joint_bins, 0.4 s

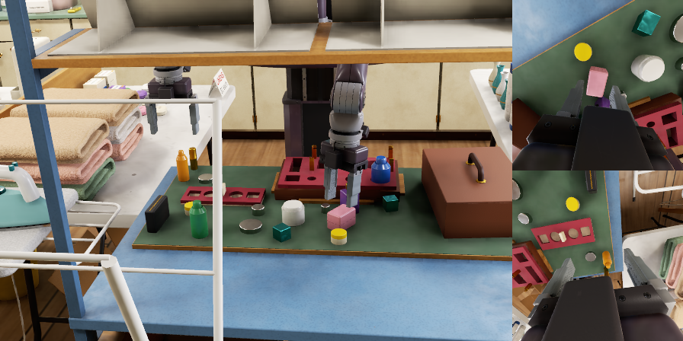R joints 16 38 17 91 0 34 -16, 471 -308 192, 0 0 -100, 0 -100 0, 94. L joints -8 74 8 49 5 43 -31, 615 101 86, 8 -7 -99, -58 -81 0, 50. Torso joints 838. Base. Camera 1955 171 750, -90 -17 -40, -16 98 -6

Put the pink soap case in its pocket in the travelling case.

128 128 128 128 128 128 128 255 128 143 126 117 128 126 128 136 128 128 128 128
